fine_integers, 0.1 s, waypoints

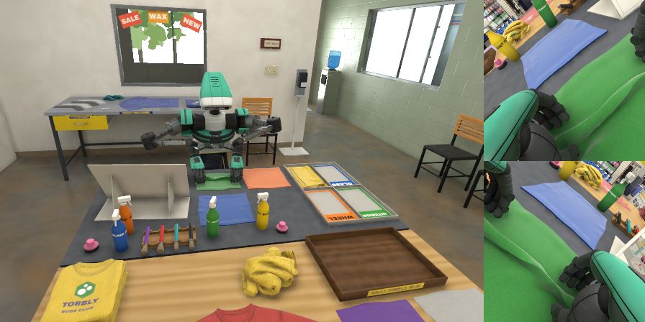R 579 -149 16, 4 8 -100, 99 13 5, 34, tips 16 28 123, 21 77 125, 4 76 125, -12 78 122, -28 80 109. L 600 33 16, 2 -8 -100, -98 19 -4, 36, tips 16 -25 123, 21 -77 125, 4 -74 124, -12 -78 122, -28 -80 110. Base. Camera 2059 -290 806, -88 23 -41, 23 97 4
57885,-14903,1617,-20620,-23443,-1340,3353,1596,2793,12285,2087,7694,12548,424,7598,12477,-1226,7830,12174,-2787,7955,10921,59962,3290,1560,19795,-23921,1181,3565,1574,-2491,12266,2124,-7668,12484,442,-7443,12427,-1225,-7779,12175,-2756,-8022,10970,0,0,0

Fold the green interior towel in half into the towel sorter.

57818,-14927,1049,-20581,-23373,-1216,6417,1414,80,12413,2084,7892,12544,417,8107,12570,-1225,7918,12188,-2779,8003,10913,59966,3360,1040,19772,-23878,1051,6442,1472,-305,12445,2134,-8296,12600,362,-8293,12564,-1227,-8050,12177,-2750,-8081,10964,57,-5,0
